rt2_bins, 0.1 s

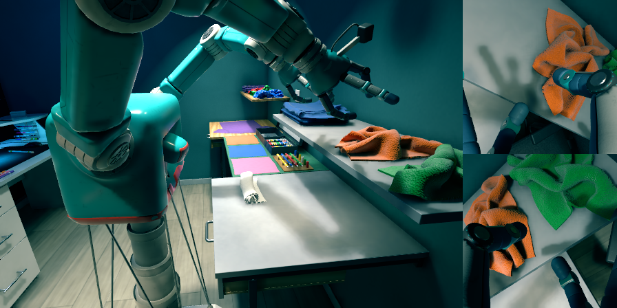R 554 -251 1225, 76 -1 -65, -64 -13 -75, 37, tips 0 -25 123, 96 0 108, 0 25 123, -95 0 110. L 558 -5 1226, 76 -1 -65, 64 -14 76, 37, tips 0 25 123, 95 0 110, 0 -25 123, -96 0 108. Base. Camera 276 -725 1298, 4 94 -33, 100 -5 -3

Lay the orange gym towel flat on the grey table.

0 128 128 128 128 128 128 181 128 128 128 128 128 128 128 128 128 128 128 128 128 127 127 128 128 128 182 128 127 128 128 128 128 128 128 128 128 128 128 128 128 128
